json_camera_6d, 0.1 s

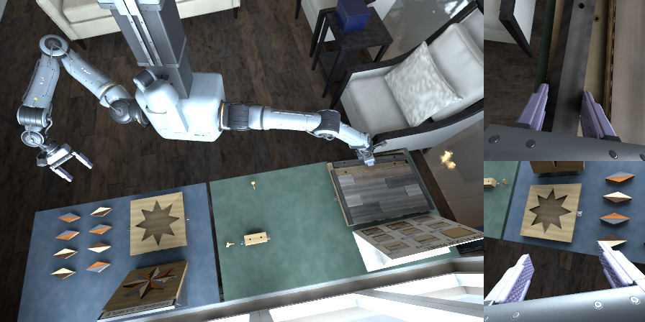R -701 45 1091, 45 69 57, -84 54 2, 94. L 702 -9 1394, 52 30 80, 11 91 -41, 47. Base. Camera 1331, -4 -41 -91
{"right": {"position": [-0.701, 0.045, 1.091], "rotation": [0.297, 0.491, -0.819, -0.844, 0.536, 0.015], "gripper": 0.094}, "left": {"position": [0.702, -0.009, 1.394], "rotation": [0.849, -0.299, -0.436, 0.109, 0.907, -0.408], "gripper": 0.047}, "base": [0.000, 0.000, 0.000]}

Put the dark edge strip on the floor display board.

{"right": {"position": [-0.700, 0.045, 1.091], "rotation": [0.297, 0.491, -0.819, -0.844, 0.537, 0.016], "gripper": 0.094}, "left": {"position": [0.704, -0.007, 1.393], "rotation": [0.841, -0.309, -0.443, 0.118, 0.905, -0.408], "gripper": 0.037}, "base": [0.000, 0.000, 0.000]}
